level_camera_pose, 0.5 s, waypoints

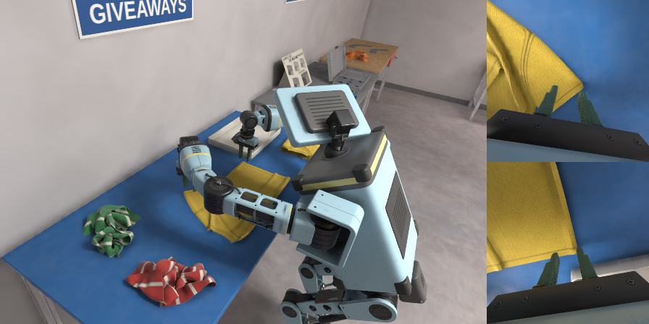R 73 843 1306, -1 100 0, -87 -1 50, 33. L -161 845 1047, 0 100 0, -87 0 49, 39. Base. Camera 1694, 4 56 83, 100 -8 0
R518711577499600500413499550033 L460711512500600500413500549039 B500500500

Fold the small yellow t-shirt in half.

R518717577499600500413499550033 L459717513500600500413500549039
